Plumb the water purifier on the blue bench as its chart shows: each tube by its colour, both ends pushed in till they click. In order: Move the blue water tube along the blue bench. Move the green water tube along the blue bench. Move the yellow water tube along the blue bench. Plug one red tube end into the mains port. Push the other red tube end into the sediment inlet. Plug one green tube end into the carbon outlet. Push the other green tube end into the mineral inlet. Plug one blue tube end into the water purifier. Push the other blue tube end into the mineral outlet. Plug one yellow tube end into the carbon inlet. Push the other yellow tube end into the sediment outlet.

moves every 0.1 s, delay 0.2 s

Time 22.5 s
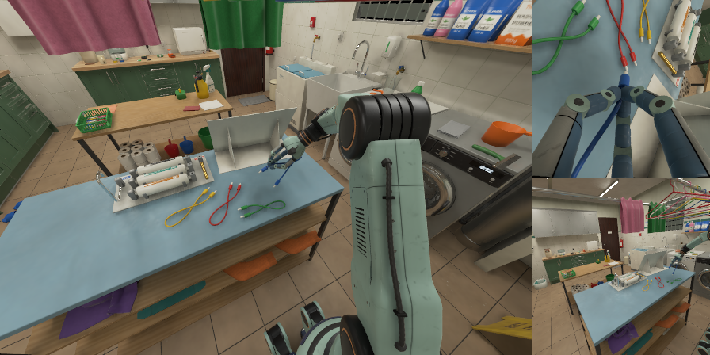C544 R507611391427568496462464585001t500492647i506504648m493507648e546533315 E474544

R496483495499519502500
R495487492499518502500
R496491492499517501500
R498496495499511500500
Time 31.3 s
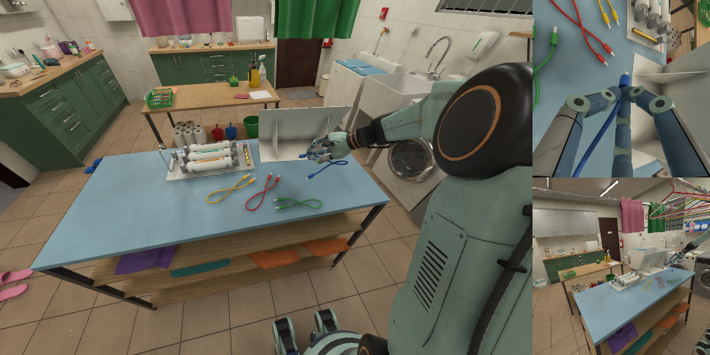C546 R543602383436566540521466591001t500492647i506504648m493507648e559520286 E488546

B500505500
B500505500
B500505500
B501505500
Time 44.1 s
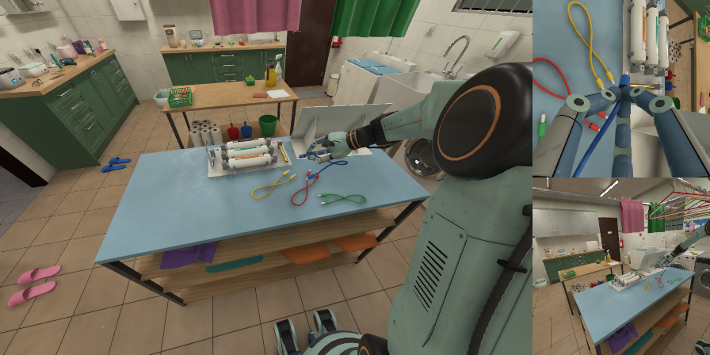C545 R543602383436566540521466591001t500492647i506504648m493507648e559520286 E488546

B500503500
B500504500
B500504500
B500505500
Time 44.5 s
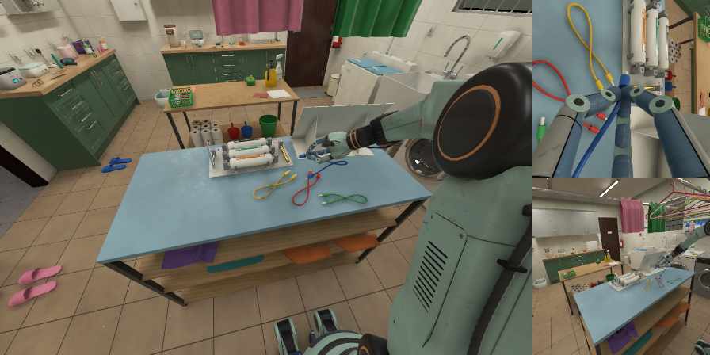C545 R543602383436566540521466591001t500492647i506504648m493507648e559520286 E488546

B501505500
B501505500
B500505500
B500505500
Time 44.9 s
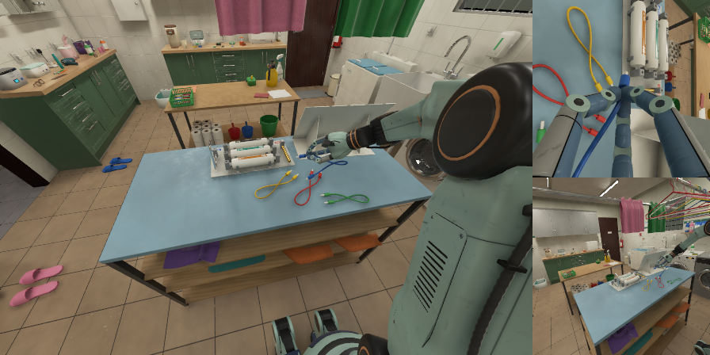C545 R543602383436566540521466591001t500492647i506504648m493507648e559520286 E488546

B500505500
B501505500
B501505500
B500505500
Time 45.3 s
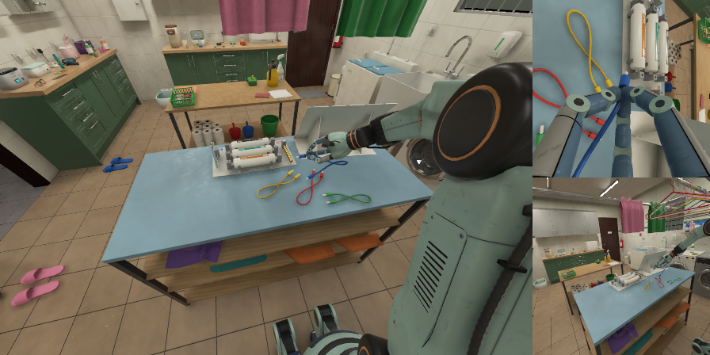C545 R543602383436566540521466591001t500492647i506504648m493507648e559520286 E488546

B500505499
B500505499
B501505500
B501504501
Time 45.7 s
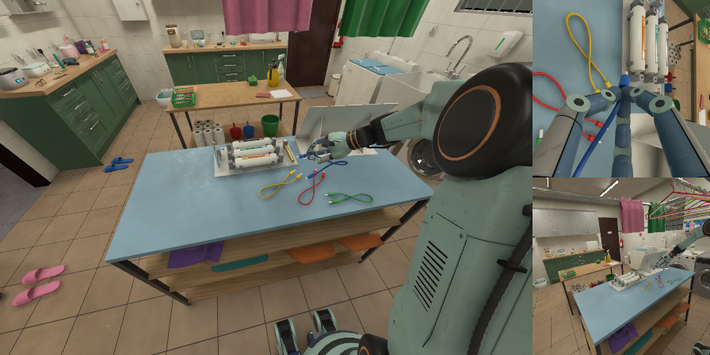C545 R543602383436566540521466591001t500492647i506504648m493507648e559520286 E488546

B500503500
B500503500
B500503500
hold
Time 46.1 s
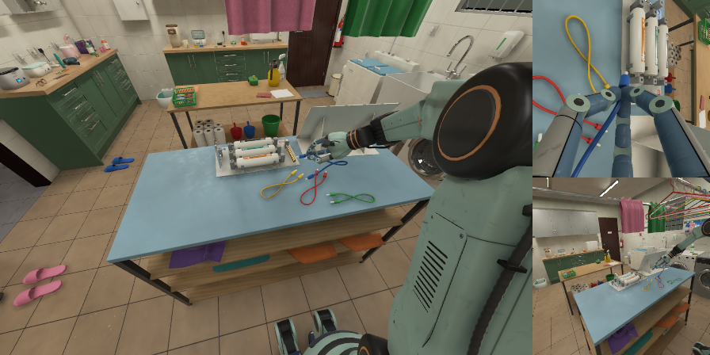C545 R543602383436566540521466591001t500492647i506504648m493507648e559520286 E488546

B500501500
hold
B500501500
hold
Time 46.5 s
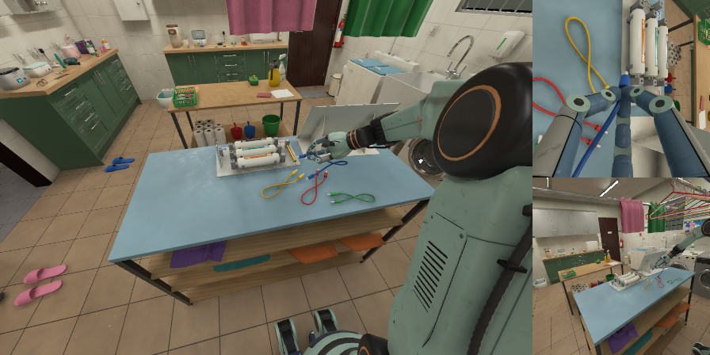C545 R543602383436566540521466591001t500492647i506504648m493507648e559520286 E488546

hold
hold
B501501500
B501502500
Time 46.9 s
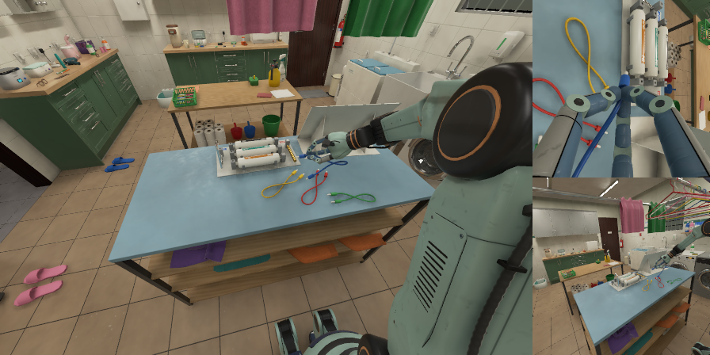C545 R543602383436566540521466591001t500492647i506504648m493507648e559520286 E488546

B501503500
hold
B501502500
B501503500
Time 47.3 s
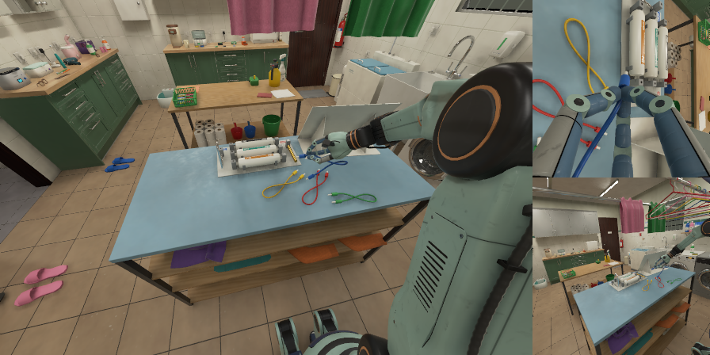C545 R544602383436566540521466591001t500492647i506504648m493507648e560520286 E488546

B501504500
B501504500
B501504500
B501504500
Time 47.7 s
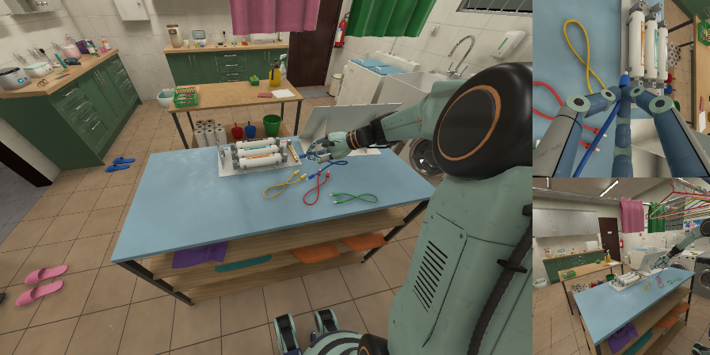C545 R544602383436566540521466591001t500492647i506504648m493507648e560520286 E488546

B502504500
B502504500
B502504500
B501505500
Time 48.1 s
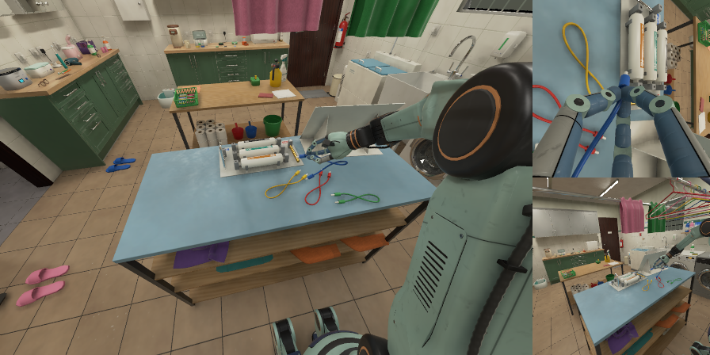C545 R543602383436566540521466591001t500492647i506504648m493507648e559520286 E488546

B501505500
B502505500
B502505500
B502505500
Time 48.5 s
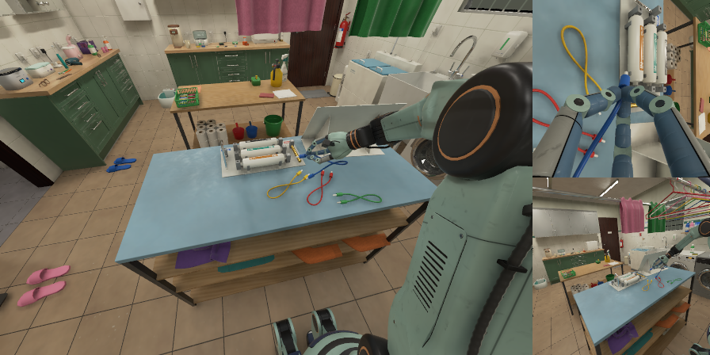C545 R543602383436566540521466591001t500492647i506504648m493507648e559520286 E488546

B502505501
B502505501
B501505500
B501505500
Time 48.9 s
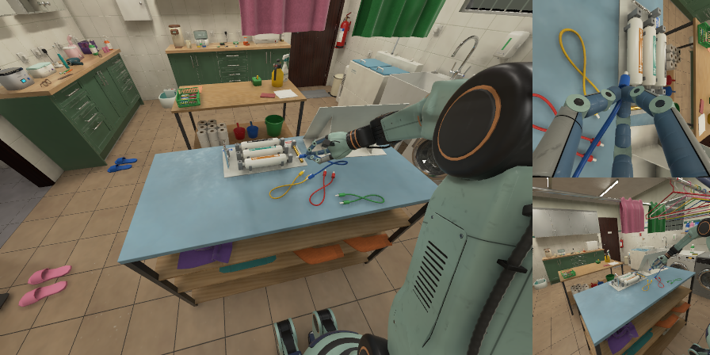C545 R543602383436566540521466591001t500492647i506504648m493507648e559520286 E488546

B502505500
B502505500
B502505500
B501504500
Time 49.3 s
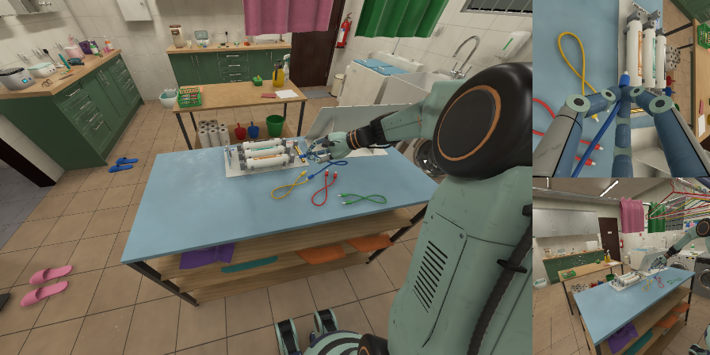C546 R543602383436566540521466591001t500492647i506504648m493507648e559520286 E488546

B501504500
B501504500
B502504500
B502504500
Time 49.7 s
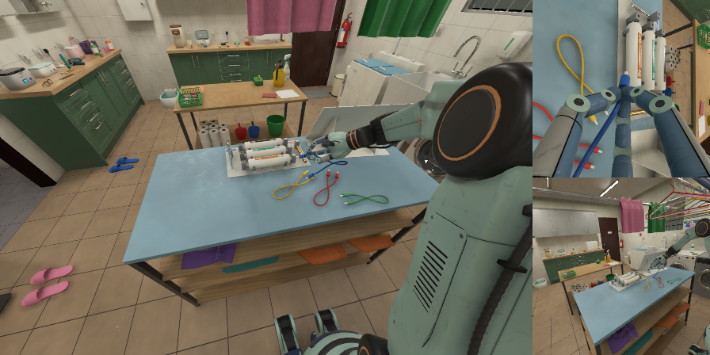C545 R543602383436566540521466591001t500492647i506504648m493507648e559520286 E488546

B501503500
B501503500
hold
B500502500
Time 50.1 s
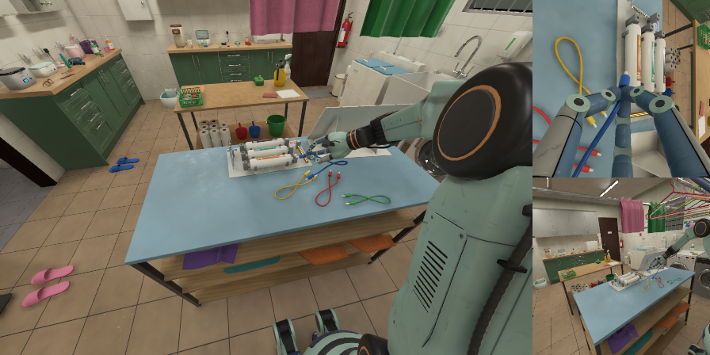C545 R543602383436566540521466591001t500492647i506504648m493507648e559520286 E488546

B500502500
hold
B501501500
hold
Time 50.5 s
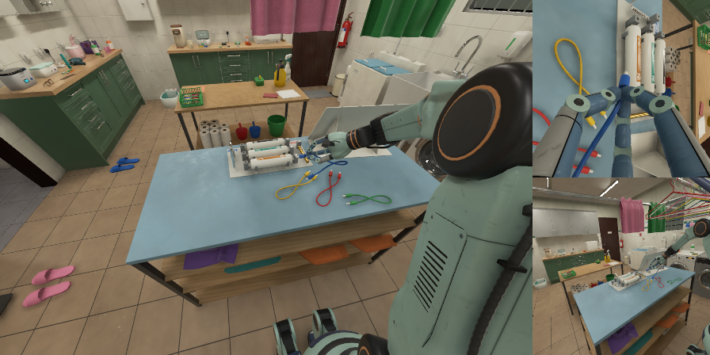C545 R544602383436566540521466591001t500492647i506504648m493507648e560520286 E488546

hold
hold
B500501500
hold
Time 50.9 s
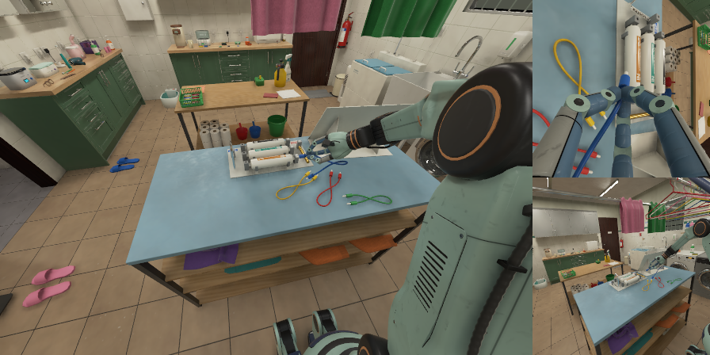C545 R543602383436566540521466591001t500492647i506504648m493507648e559520286 E488546

B500501500
B501502500
hold
B501502500
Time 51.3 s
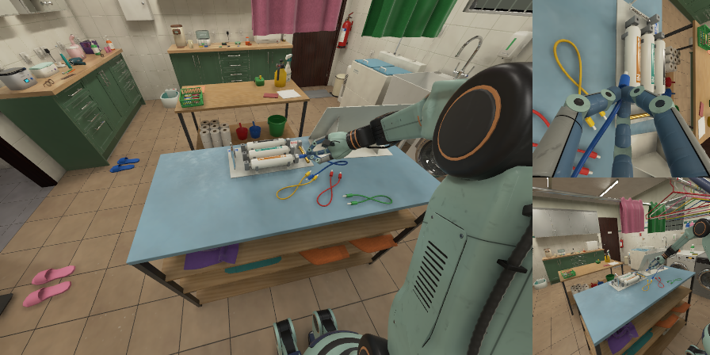C545 R543602383436566540521466591001t500492647i506504648m493507648e559520286 E488546

B501503500
B501503500
B501503501
B501504501
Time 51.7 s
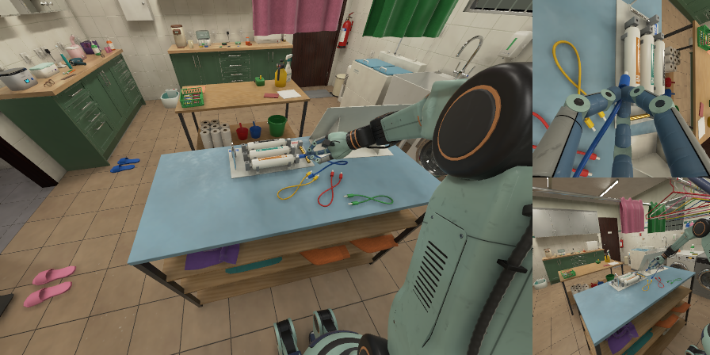C545 R543602383436566540521466591001t500492647i506504648m493507648e559520286 E488546

B501504500
B501504500
B502504500
B502505500
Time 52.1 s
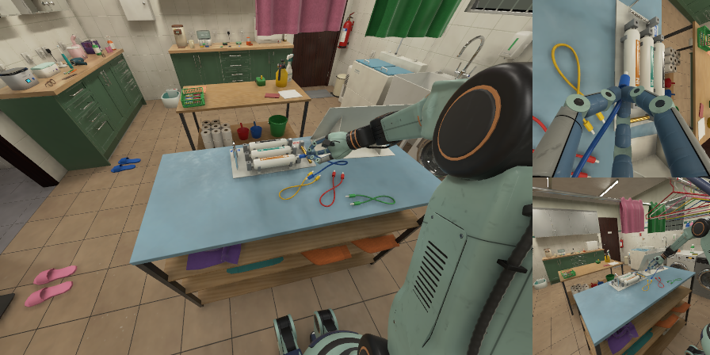C545 R544602383436566540521466591001t500492647i506504648m493507648e559520286 E488546

B502505500
B501505500
B501505500
B502505500
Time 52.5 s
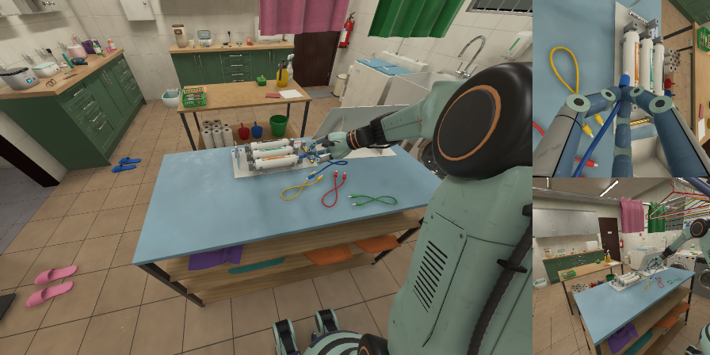C546 R544602383436566540521466591001t500492647i506504648m493507648e560520286 E488546

B502505500
B502505500
B502505500
B502505500
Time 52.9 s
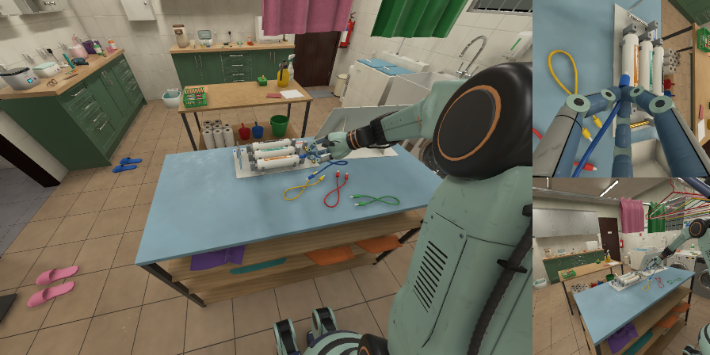C546 R543602383436566540521466591001t500492647i506504648m493507648e559520286 E488546

B501505500
B501505500
B502505500
B502504500
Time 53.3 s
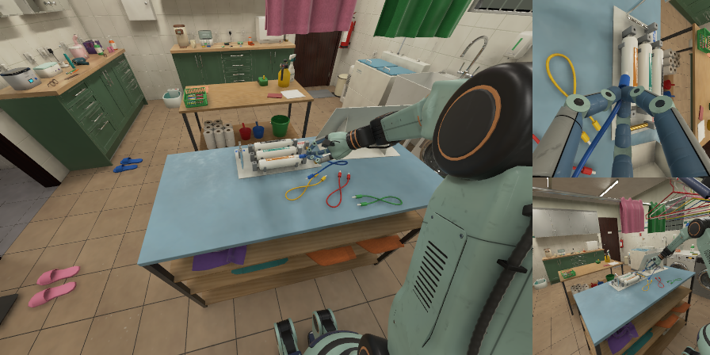C546 R543602383436566540521466591001t500492647i506504648m493507648e559520286 E488546

B502504501
B501504501
B501504500
B501504500
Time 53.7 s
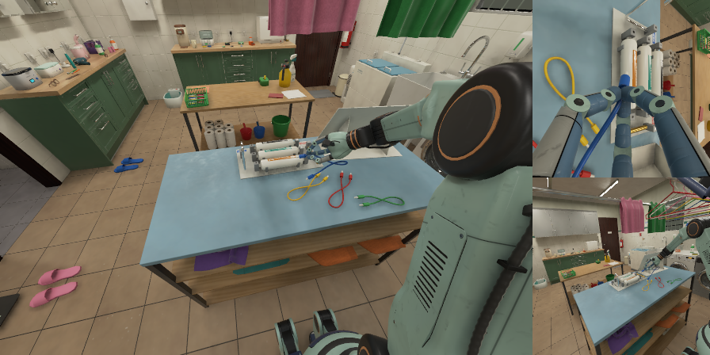C546 R543602383436566540521466591001t500492647i506504648m493507648e559520286 E488546

B501504500
B501504500
B501503500
B501502500
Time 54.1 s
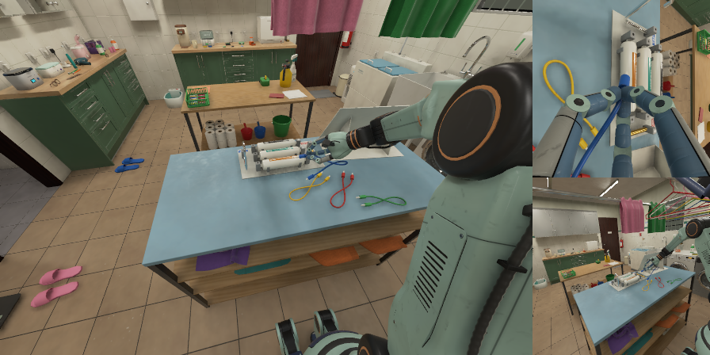C546 R543602383436566540521466591001t500492647i506504648m493507648e559520286 E488546

B501502500
B501502500
B501502500
hold
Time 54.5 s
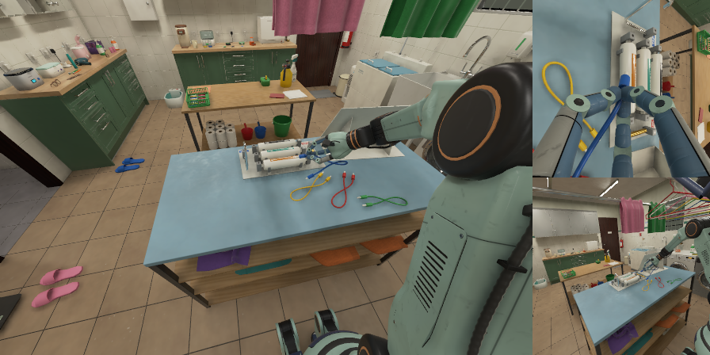C546 R543602383436566540521466591001t500492647i506504648m493507648e559520286 E488546

hold
hold
B500501500
hold
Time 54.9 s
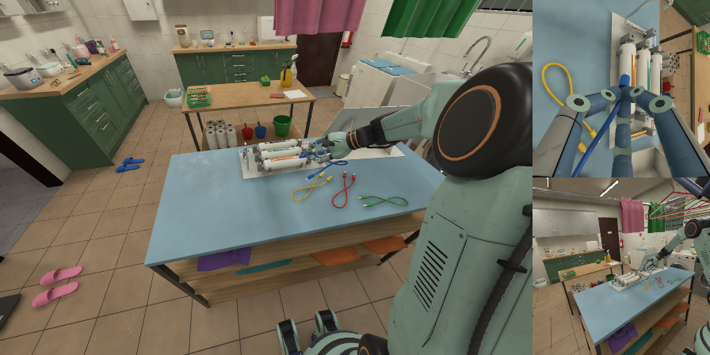C545 R543602383436566540521466591001t500492647i506504648m493507648e559520286 E488546

hold
B501501500
B501502500
B501502500
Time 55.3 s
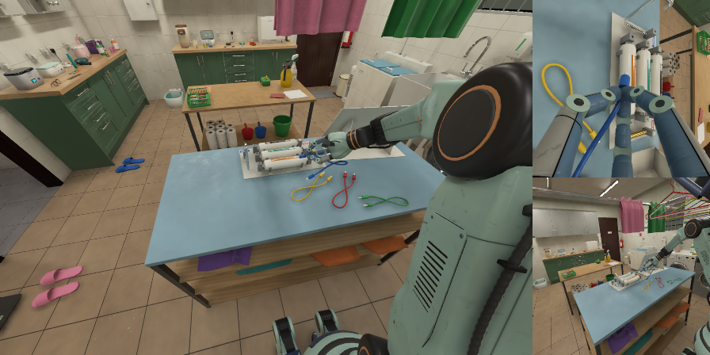C545 R543602383436566540521466591001t500492647i506504648m493507648e559520286 E488546

B501503500
B501503500
B501503500
B501503500
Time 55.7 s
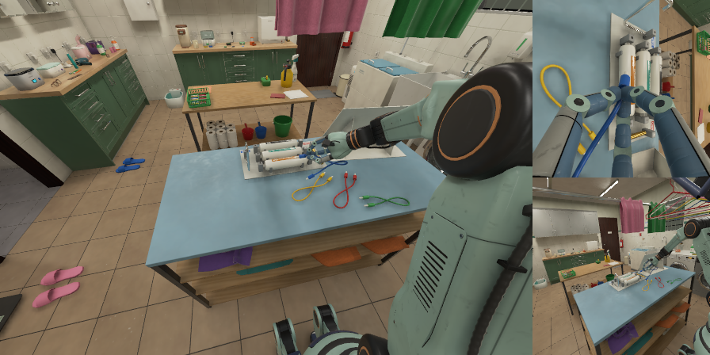C545 R543602383436566540521466591001t500492647i506504648m493507648e559520286 E488546

B501504500
B501504500
B501505500
B502505500
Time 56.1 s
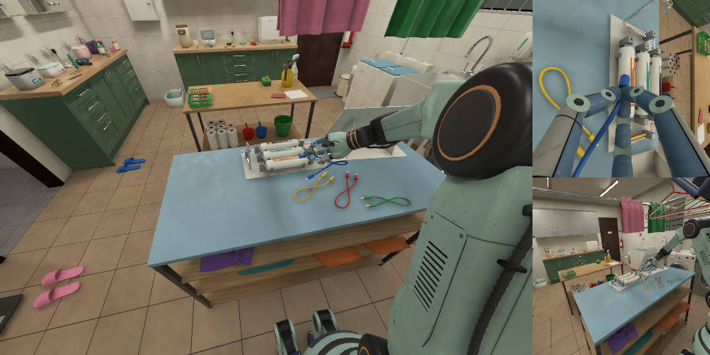C545 R543602383436566540521466591001t500492647i506504648m493507648e559520286 E488546

B502505500
B502505500
B502505501
B502505501
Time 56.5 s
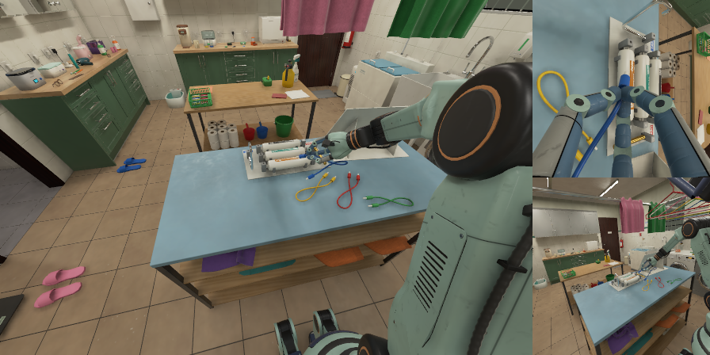C546 R543602383436566540521466591001t500492647i506504648m493507648e559520286 E488546

B501505500
B501505500
B502505500
B502504500
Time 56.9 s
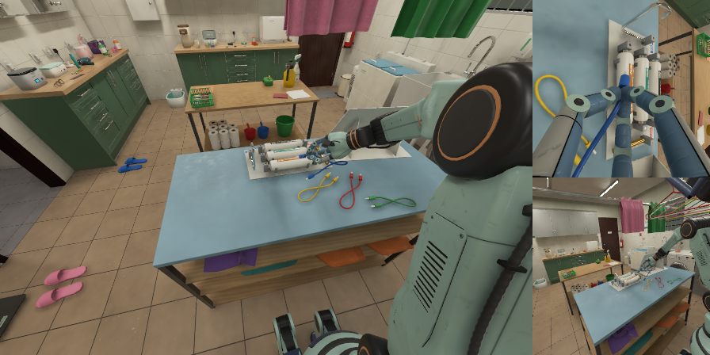C545 R543602383436566540521466591001t500492647i506504648m493507648e559520286 E488546

B502504500
B501505500
B501505500
B501504500
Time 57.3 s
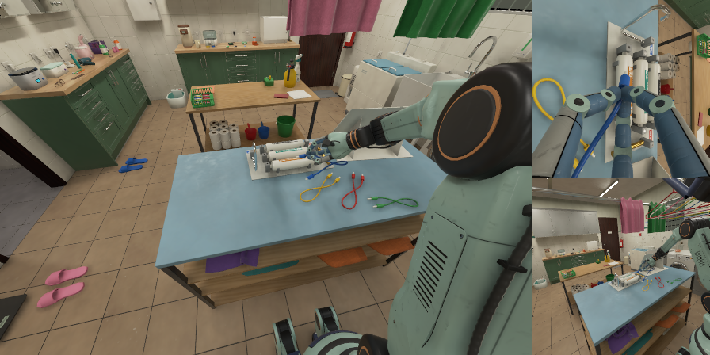C546 R543602383436566540521466591001t500492647i506504648m493507648e559520286 E488546

B502504500
B502503500
B501503500
B501503500
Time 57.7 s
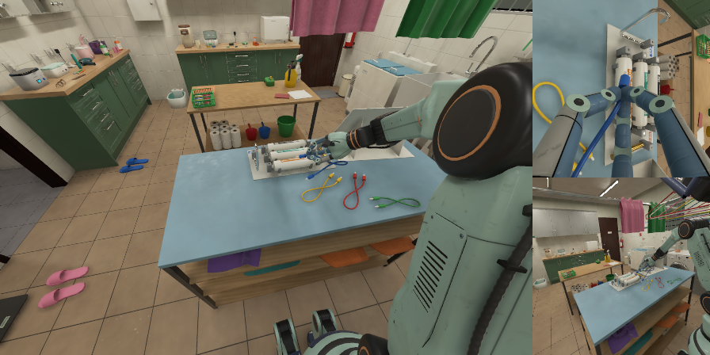C546 R543602383436566540521466591001t500492647i506504648m493507648e559520286 E488546

B501503500
hold
B500501500
B500501500
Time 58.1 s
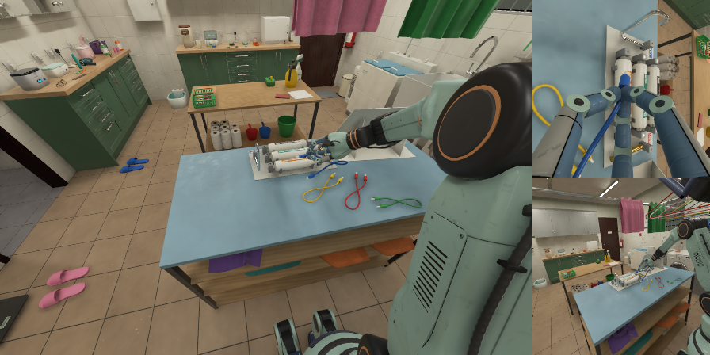C546 R544602383436566540521466591001t500492647i506504648m493507648e560520286 E488546

hold
hold
hold
hold
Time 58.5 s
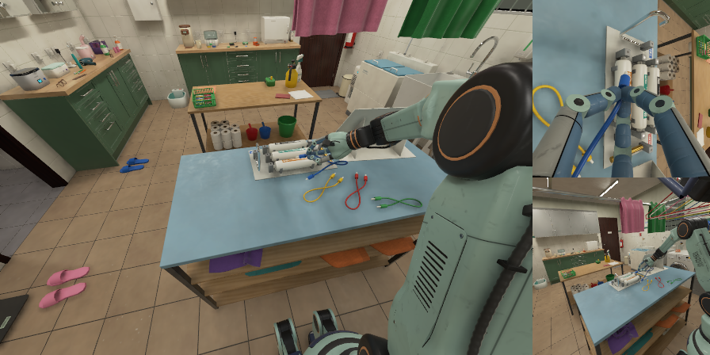C546 R544602383436566540521466591001t500492647i506504648m493507648e560520286 E488546

hold
hold
hold
hold
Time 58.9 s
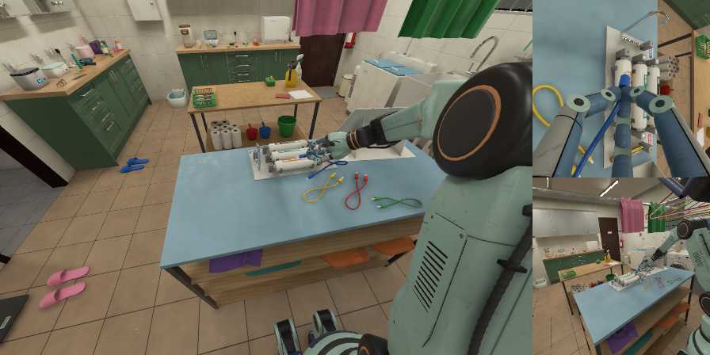C545 R543602383436566540521466591001t500492647i506504648m493507648e559520286 E488546

hold
R487502497499508500500
R474504494499516501500
R468502492499519502500i488493492m511490493
